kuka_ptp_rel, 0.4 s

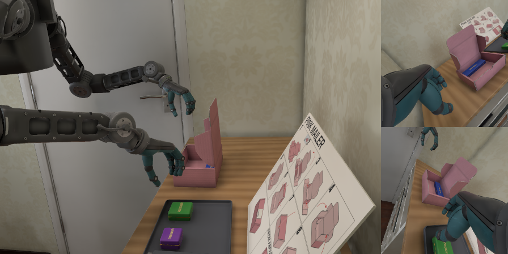R joints -30 60 -9 124 37 -29 3, 379 -281 918, 17 2 -99, 81 56 15, 44, tips 15 17 124, 21 76 125, 4 77 125, -12 77 122. L joints 10 35 -22 107 53 -56 -11, 516 158 982, 5 -21 -98, -78 61 -18, 44, tips 15 -17 124, 21 -76 125, 4 -76 125, -12 -77 122. Torso joints 657. Base. Camera 305 -1058 1283, 19 94 -28, 97 -22 -7

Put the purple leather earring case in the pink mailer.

R: PTP_REL {A1 1.87, A2 15.65, A3 -6.44, A4 -4.93, A5 14.70, A6 13.84, A7 -9.06}
R: GRIP(55.3)
R: SET_thumb({thumb_x -0.3, thumb_y -6.0, thumb_z 0.0})
R: SET_index({index_x 0.0, index_y 5.9, index_z 0.0})
R: SET_middle({middle_x 0.0, middle_y 5.6, middle_z 0.1})
R: SET_ring({ring_x 0.0, ring_y 4.9, ring_z 0.0})
L: PTP_REL {A1 -0.14, A2 0.21, A3 0.13, A4 0.12, A5 0.13, A6 -0.04, A7 -0.05}
L: GRIP(44.0)
